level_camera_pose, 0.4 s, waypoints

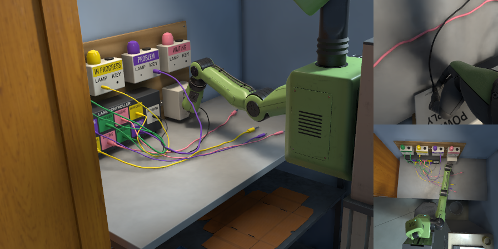R -6 576 1692, -7 47 88, -37 81 -46, 1, tips 18 34 107, 19 57 108, 7 45 63, -10 43 56. Base. Camera 1455, -2 36 93, 100 6 0
R498644673493547588463581454001t500500500i500500500m500500500r500500500 B500500500

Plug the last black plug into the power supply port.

R497644674493547588463581454000t503525483i505478483m500500501r500500499
